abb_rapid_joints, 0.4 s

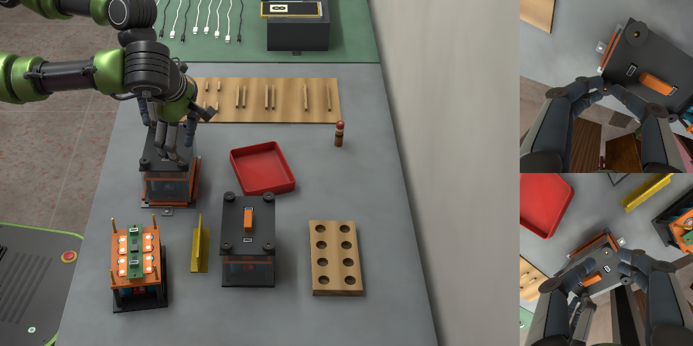R joints -3 27 74 37 -86 113, 649 -130 152, -1 -1 -100, -30 -95 1, 30, tips 0 -24 146, 12 23 146, -12 23 147. L joints -23 15 86 24 -70 141, 556 -26 118, -1 2 -100, 50 -87 -2, 10, tips 0 15 144, 12 -13 146, -12 -11 145. Torso joints 783. Base. Camera 983 -1060 1004, -14 71 -69, 98 19 0
T_ROB_R: MoveAbsJ [-2.7,26.9,74.4,36.7,-86.3,113.1], vmax, fine, tool0;
T_ROB_R: g_MoveTo 30.0;
T_ROB_R: Set_thumb [0.0,-24.0,146.0];
T_ROB_R: Set_index [11.5,23.1,146.5];
T_ROB_R: Set_middle [-11.5,23.0,146.7];
T_ROB_L: MoveAbsJ [-23.2,15.0,86.4,23.5,-69.8,141.2], vmax, fine, tool0;
T_ROB_L: g_MoveTo 9.6;
T_ROB_L: Set_thumb [0.0,14.7,144.3];
T_ROB_L: Set_index [11.5,-12.8,145.6];
T_ROB_L: Set_middle [-11.5,-11.2,145.4];
Set_torso [783.3];
Set_base [0.0,0.0,0.0];

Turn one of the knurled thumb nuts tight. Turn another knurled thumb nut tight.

T_ROB_R: MoveAbsJ [-2.7,26.8,74.4,36.7,-86.3,113.1], vmax, fine, tool0;
T_ROB_R: g_MoveTo 29.8;
T_ROB_R: Set_thumb [0.0,-24.5,145.7];
T_ROB_R: Set_index [11.5,22.5,146.9];
T_ROB_R: Set_middle [-11.5,22.6,147.0];
T_ROB_L: MoveAbsJ [-20.6,20.3,78.9,37.5,-87.2,108.2], vmax, fine, tool0;
T_ROB_L: g_MoveTo 0.0;
T_ROB_L: Set_thumb [0.0,-5.0,135.5];
T_ROB_L: Set_index [11.5,2.1,139.6];
T_ROB_L: Set_middle [-11.5,2.3,140.0];
